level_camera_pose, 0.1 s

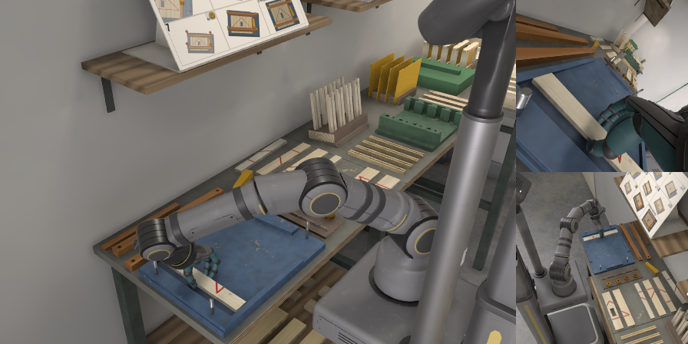R -130 776 805, 2 100 2, 65 -2 76, 28, tips 12 18 105, 18 59 105, 3 59 105. Base. Camera 807, 0 53 85, 100 1 0
R468694451502600502565498576028t500500500i500500500m500500500 B500500500

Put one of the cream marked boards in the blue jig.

R467693451496600495565506576031t500499500i500502500m500502500
